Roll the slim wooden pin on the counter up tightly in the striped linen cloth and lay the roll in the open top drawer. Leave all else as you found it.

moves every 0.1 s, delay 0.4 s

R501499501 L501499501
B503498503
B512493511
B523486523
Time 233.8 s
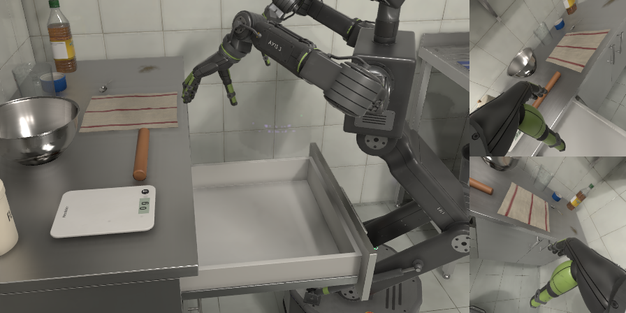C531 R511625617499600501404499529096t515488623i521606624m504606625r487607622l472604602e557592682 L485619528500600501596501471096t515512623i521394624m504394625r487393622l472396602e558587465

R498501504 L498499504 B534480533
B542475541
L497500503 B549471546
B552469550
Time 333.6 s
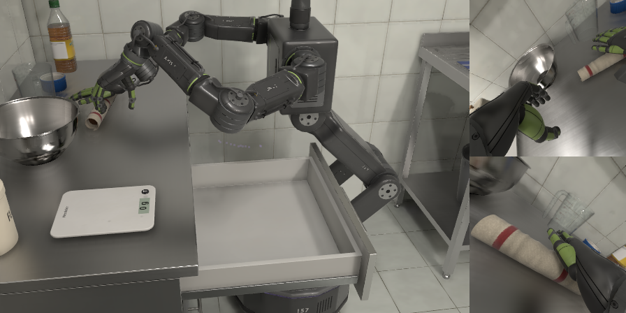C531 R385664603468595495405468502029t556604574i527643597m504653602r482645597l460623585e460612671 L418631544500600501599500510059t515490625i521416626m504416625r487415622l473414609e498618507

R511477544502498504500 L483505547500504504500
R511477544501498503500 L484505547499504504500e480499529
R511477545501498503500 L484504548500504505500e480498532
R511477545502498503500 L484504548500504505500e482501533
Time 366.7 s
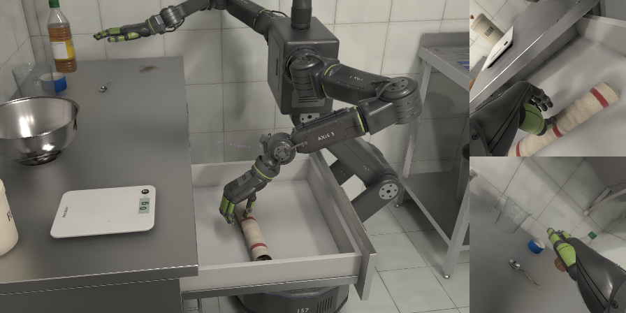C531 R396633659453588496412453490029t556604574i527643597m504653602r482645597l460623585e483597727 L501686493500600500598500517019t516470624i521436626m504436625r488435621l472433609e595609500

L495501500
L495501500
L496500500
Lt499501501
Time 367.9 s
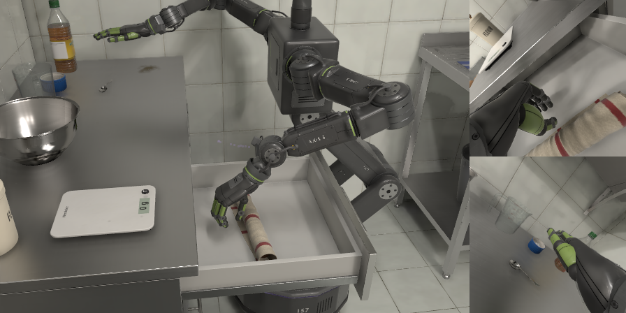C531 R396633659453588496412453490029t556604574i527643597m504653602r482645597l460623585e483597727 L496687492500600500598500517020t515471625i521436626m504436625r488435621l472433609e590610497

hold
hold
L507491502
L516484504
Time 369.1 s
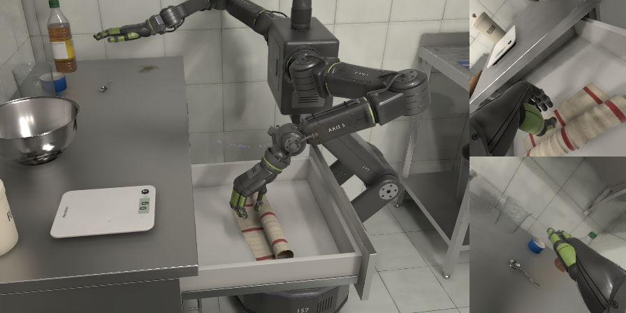C531 R396633659453588496412453490029t556604574i527643597m504653602r482645597l460623585e483597727 L513681495505600501598495519020t515471624i521436626m504436625r488435621l472433609e605603509

L529500505501499496500
L521499503500499496500
L511499502
L503500501
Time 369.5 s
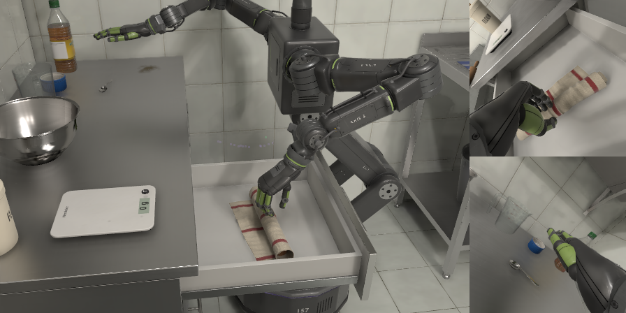C531 R396632659453588496412453490029t556604574i527643597m504653602r482645597l460623585e483597727 L527681497512599502597488521020t515471624i521436626m504436625r488435621l472433609e611600517

L500500500
hold
Lt500493500i500505500m500492500r500492500
Lt500490500m500493500r501489501
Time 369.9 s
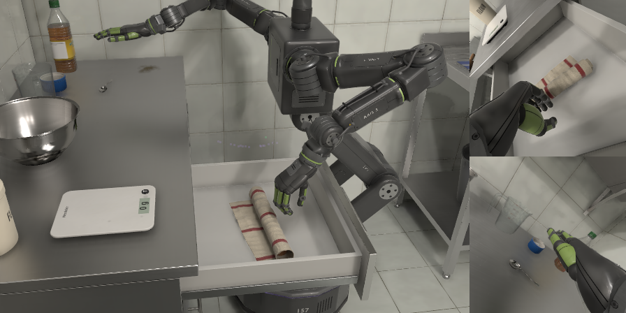C531 R396633659453588496412453490029t556604574i527643597m504653602r482645597l460623585e483597727 L537681499517599503596483522020t515471624i521436626m504436625r488435621l472433609e615596524

Lm500492500r501487502
Lm500492500r501487501
Lm500491500r500487501
Lr499487500
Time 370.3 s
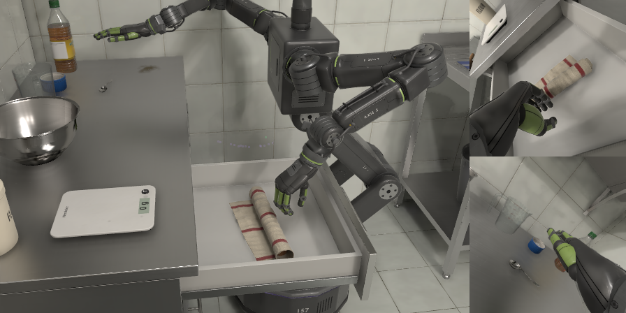C531 R396633659453588496412453490029t556604574i527643597m504653602r482645597l460623585e483597727 L537682499517599503596483522019t515470624i521437626m504434625r488434621l472433609e615596524

Lr499487499
Lr499487498
Lr500489499
Lr500493499
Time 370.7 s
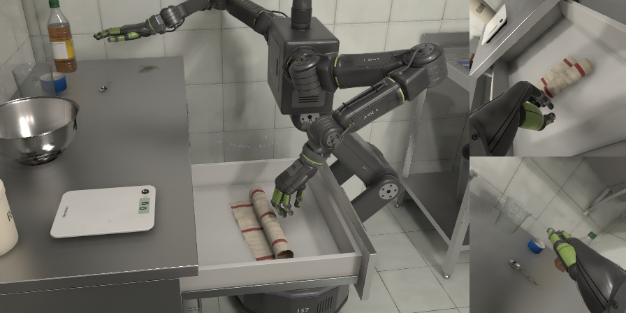C531 R396633659453588496412453490029t556604574i527643597m504653602r482645597l460623585e483597727 L537682499517599503596483522015t515461624i521441626m504421625r489414623l472433609e615596524

hold
hold
L500502500
L500505500
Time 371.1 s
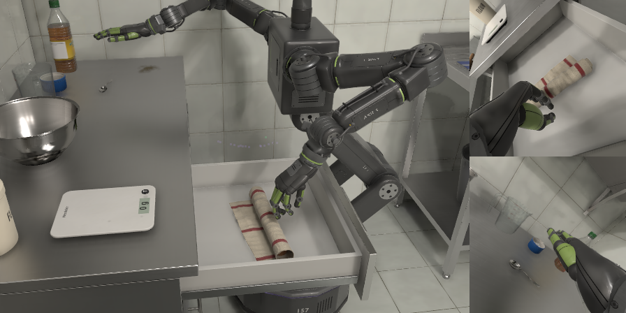C531 R396633659453588496412453490029t556604574i527643597m504653602r482645597l460623585e483597727 L537682499517599503596483522016t515461624i521441626m504420625r488400622l472433609e615596524

L500505500500501500500
L500505500
L499506500
L499505500500501500500
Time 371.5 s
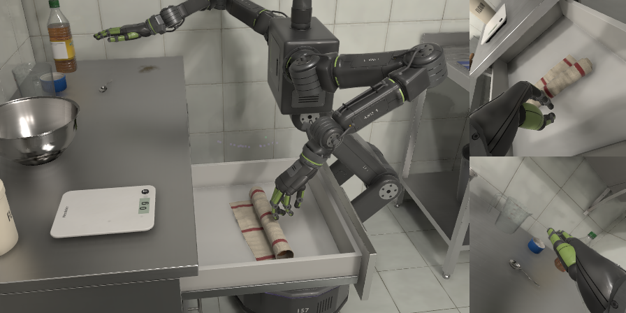C531 R396633659453588496412453490029t556604574i527643597m504653602r482645597l460623585e483597727 L537682499517599503596483522016t515461624i521441626m504420625r488397621l472433609e615597524

hold
L500500501
hold
hold
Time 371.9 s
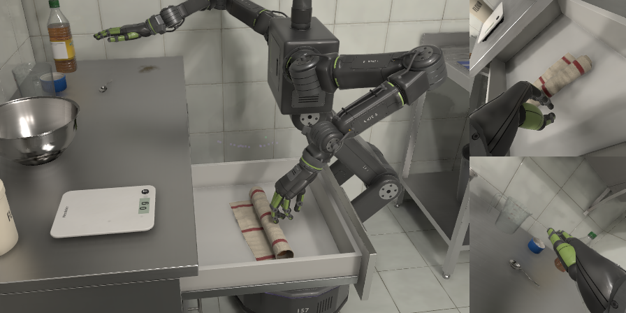C531 R396633659453588496412453490029t556604574i527643597m504653602r482645597l460623585e483597727 L537685499517599503596483521016t515461624i521441626m504420625r488397621l472433609e615598523

hold
hold
L499501500
L497500500
L495500500
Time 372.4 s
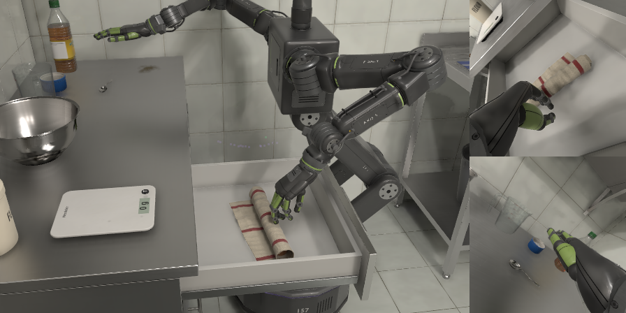C531 R396633659453588496412453490029t556604574i527643597m504653602r482645597l460623585e483597727 L537686499517599503596483521016t515461624i521441626m504420625r488397621l472433609e615598522

L493500499501500500500
L493500499501500501500
L492500499
L491500499500500500500
L490501498500500500500
L490501498
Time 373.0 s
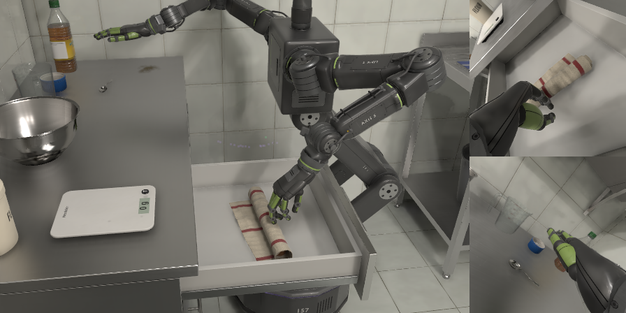C531 R396633659453588496412453490029t556604574i527643597m504653602r482645597l460623585e483597727 L535685498516599503596484521016t515461624i521441626m504420625r487398621l472433609e614598521

L490500499500500500500
L490500499500500501500
L490501498
L490501498500500501500
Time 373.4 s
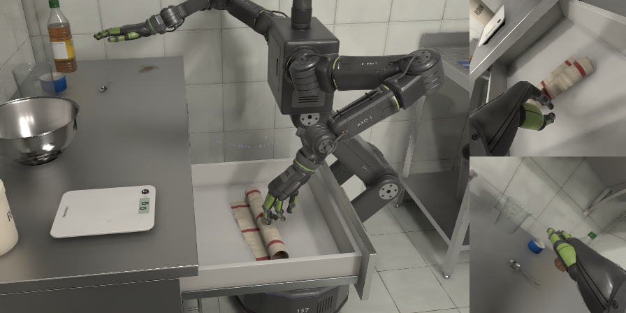C531 R396633659453588496412453490029t556604574i527643597m504653602r482645597l460623585e483597727 L532685497515599503597485521016t515461624i521441626m504420625r487396621l472433609e612599518

L490500499
L491499499499500501500
L491499499
L491499499500500501500
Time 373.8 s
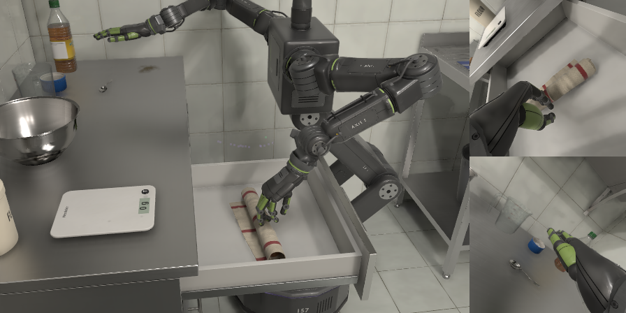C531 R396633659453588496412453490029t556604574i527643597m504653602r482645597l460623585e483597727 L527686496513599503597486521016t515461624i521441626m504420625r488397621l472433609e609600514

L492500498
L492500499
L493500499500500501500
L494500499
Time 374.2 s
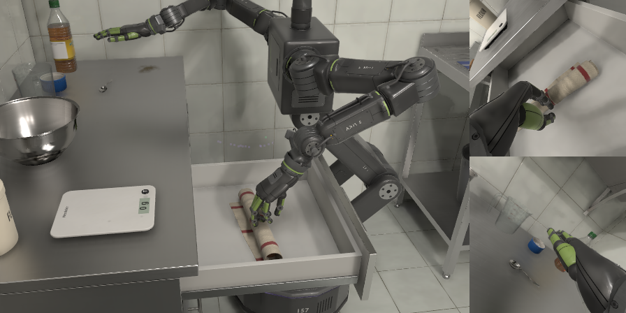C531 R396633659453588496412453490029t556604574i527643597m504653602r482645597l460623585e483597727 L523686496512599502597488521015t515461624i521441626m504421625r488397621l472433609e607601512

hold
L499501500
hold
hold
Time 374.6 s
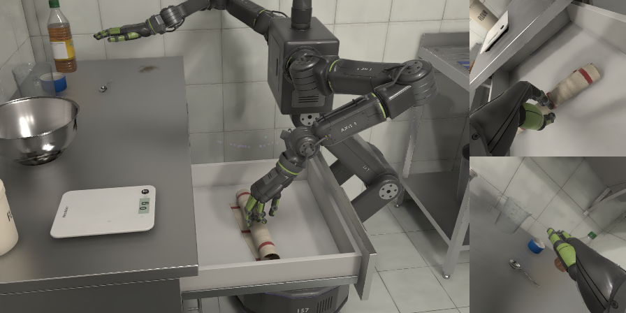C531 R396633659453588496412453490029t556604574i527643597m504653602r482645597l460623585e483597727 L520686495511599502597489521015t515461624i521441626m504422625r488397621l472433609e605602510

hold
L498501500
L495501500
L493501499
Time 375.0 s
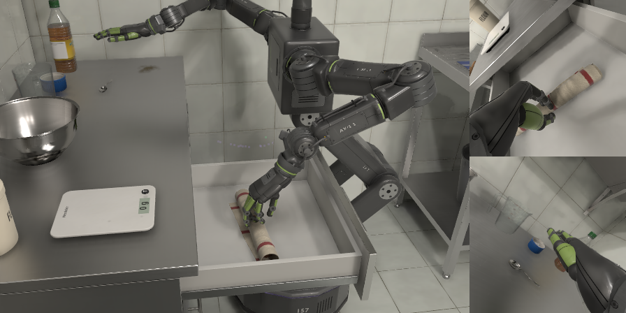C531 R396633659453588496412453490029t556604574i527643597m504653602r482645597l460623585e483597727 L519685495510599502597490521015t515461624i521441626m504422624r488397621l472433609e605602509

L493501499
L493501499
L492501499
L492501499
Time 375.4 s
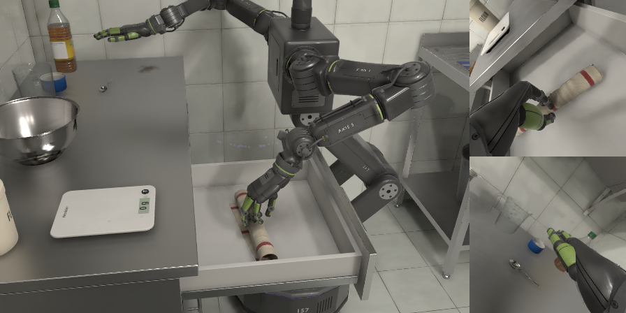C531 R396633659453588496412453490029t556604574i527643597m504653602r482645597l460623585e483597727 L518685494510599502597490521015t515461624i521441626m504422624r488397621l472433609e604603509

L492501499
L491500498
L491500498
L492500499
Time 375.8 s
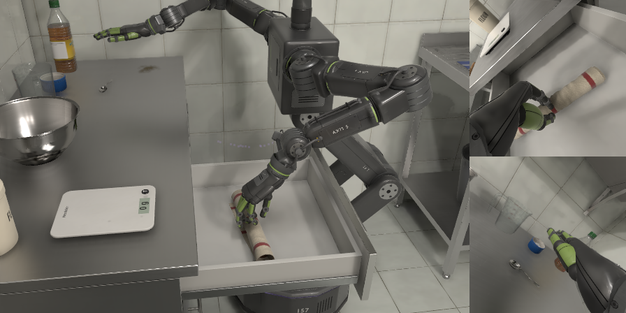C531 R396633659453588496412453490029t556604574i527643597m504653602r482645597l460623585e483597727 L514686494510599502597490521015t515461624i521441626m504420625r488397621l472433609e601604506

L493500499
L494501499
L495501499
L497501500
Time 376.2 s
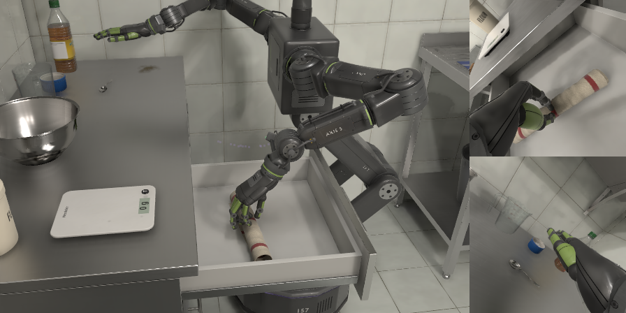C531 R396633659453588496412453490029t556604574i527643597m504653602r482645597l460623585e483597727 L510686493510599502597489521014t515461624i521444625m504420625r488397621l472433609e598605503

hold
hold
hold
L500500500
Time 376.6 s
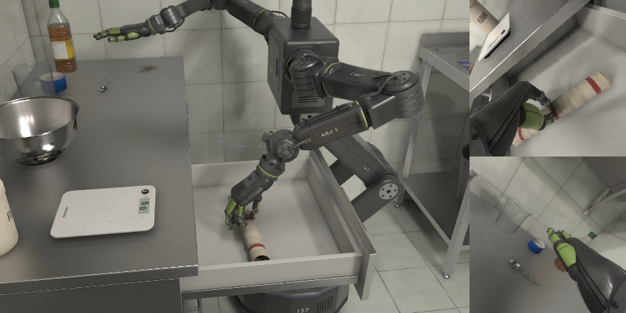C531 R396633659453588496412453490029t556604574i527643597m504653602r482645597l460623585e483597727 L508686492510599502597489521014t515461624i521444625m504420625r488397621l472433609e596606501

L499501500
L497501499
L496501499
L496501499
L497501500
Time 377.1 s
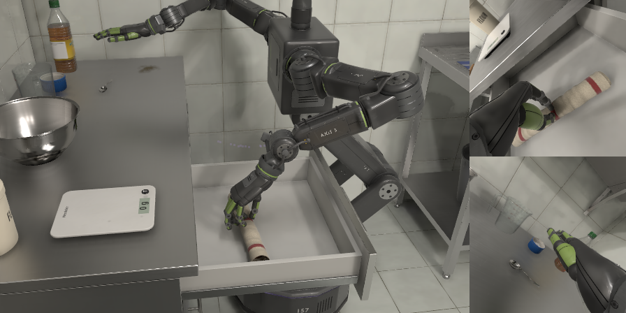C531 R396633659453588496412453490029t556604574i527643597m504653602r482645597l460623585e483597727 L508686492510599502597489521014t515461624i521444625m504420625r488397621l472433609e595606501

L498500500
L499500500
hold
hold
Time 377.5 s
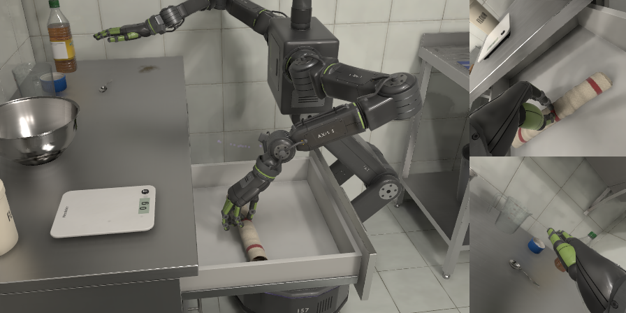C531 R396633659453588496412453490029t556604574i527643597m504653602r482645597l460623585e483597727 L506686492510599502597489521015t515461624i521442625m504420625r488397621l472433609e593606500

Li500499500
L501499501
L501498501
hold
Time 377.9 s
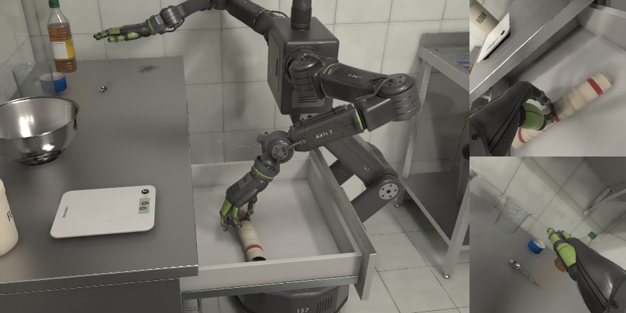C531 R396633659453588496412453490029t556604574i527643597m504653602r482645597l460623585e483597727 L505686491510599502597489521015t515461624i521442625m504420625r488397621l472433609e593606500

L500497500
L500496500
L500496501
L500495501
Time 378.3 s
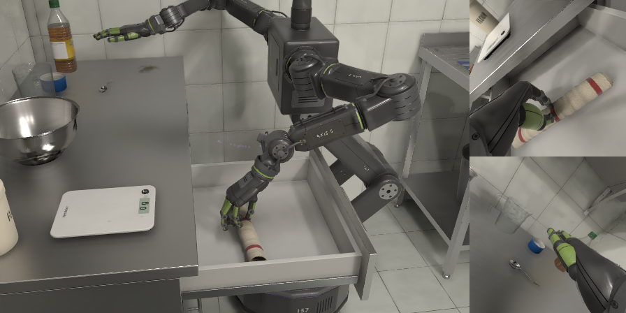C531 R396633659453588496412453490029t556604574i527643597m504653602r482645597l460623585e483597727 L505686491511599502597489521016t515461624i521441625m504420625r488397621l472433609e593606500

L500492501
L500490501
L500488501
L500488501
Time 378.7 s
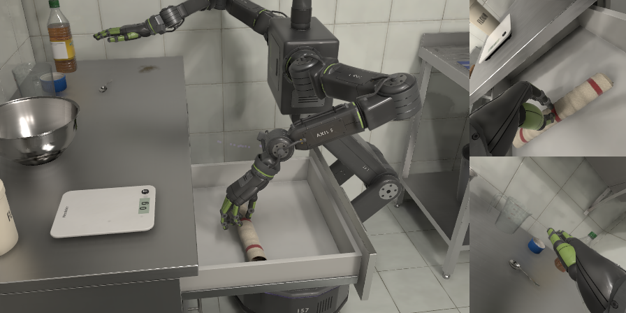C531 R396633659453588496412453490029t556604574i527643597m504653602r482645597l460623585e483597727 L505685491511599502597489521016t515461624i521441625m504420625r488397621l472433609e594606500

L500492501
hold
hold
L500499500
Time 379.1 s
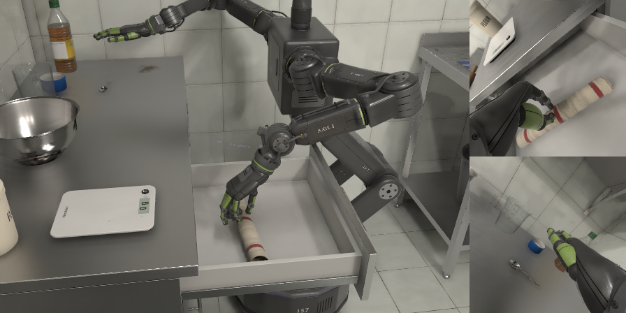C531 R396633659453588496412453490029t556604574i527643597m504653602r482645597l460623585e483597727 L505680492511599502597489521016t515461624i521441625m504420625r488397621l472433609e595605501

hold
hold
hold
hold
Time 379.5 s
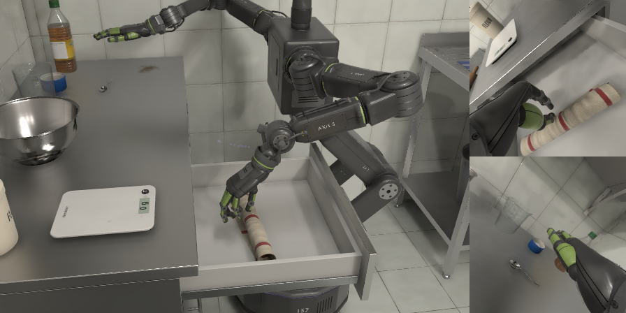C531 R396633659453588496412453490029t556604574i527643597m504653602r482645597l460623585e483597727 L505679492511599502597489521016t515461624i521441625m504420625r488397621l472433609e595605501

hold
hold
L508500502
L517501504500500499500
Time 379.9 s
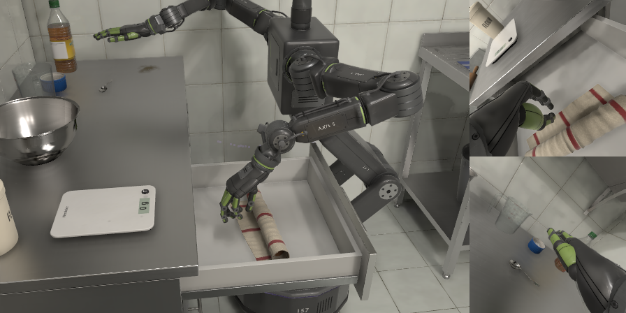C531 R396633659453588496412453490029t556604574i527643597m504653602r482645597l460623585e483597727 L505679491511599502597489521016t515461624i521441625m504420625r488397621l472433609e595605501

L526501506500500498500
L532501508500501498500e521495519
L534502508500501498500e524494522
L534502507501500498500e521493523
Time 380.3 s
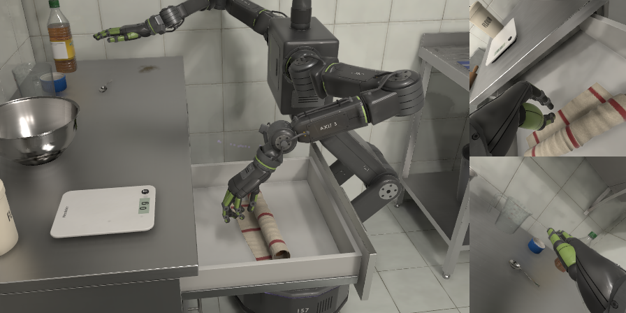C531 R396633659453588496412453490029t556604574i527643597m504653602r482645597l460623585e483597727 L507680492511599502597489521016t515461624i521441625m504420625r488397621l472433609e596605502

L534502507501500497500e521492524
L532502507e518494524
L525501506500500498500e513495519
L517501504e508497513
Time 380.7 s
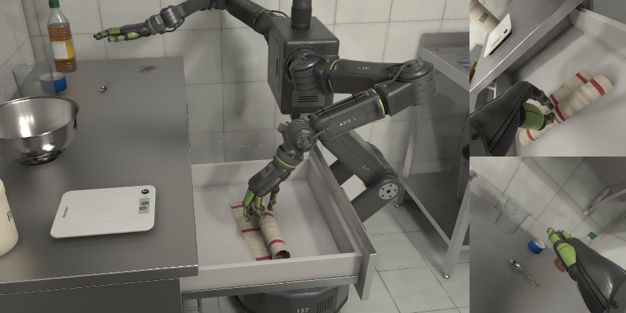C531 R396633659453588496412453490029t556604574i527643597m504653602r482645597l460623585e483597727 L521681495514599502597486520016t515461624i521441625m504420625r488397621l472433609e605602510

L508500502501500499500e504499506
hold
hold
hold
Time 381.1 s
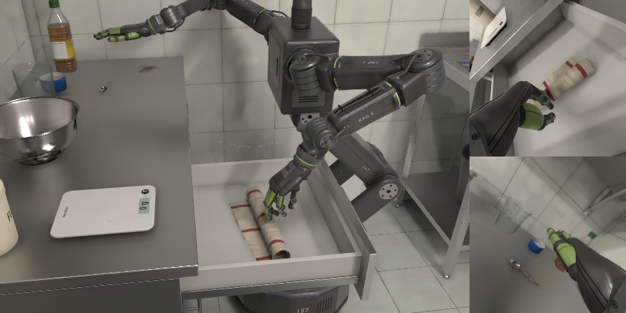C531 R396633659453588496412453490029t556604574i527643597m504653602r482645597l460623585e483597727 L534682498517599503597483520016t515461624i521441625m504420625r488397621l472433609e613599520

hold
L500502501
L500504501
L500505500
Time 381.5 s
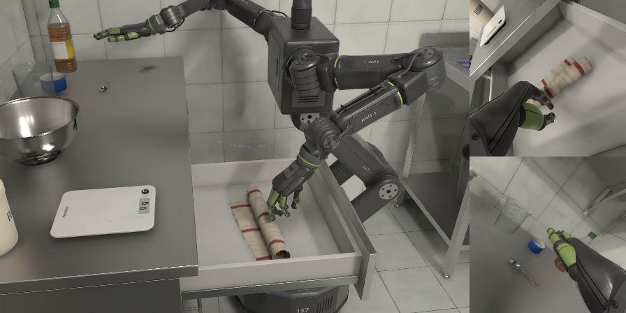C531 R396633659453588496412453490029t556604574i527643597m504653602r482645597l460623585e483597727 L535682498517598504596483520016t515461624i521441625m504420625r488397621l472433609e614598522

L499505500
L499505500
L500504500
L500502501
hold
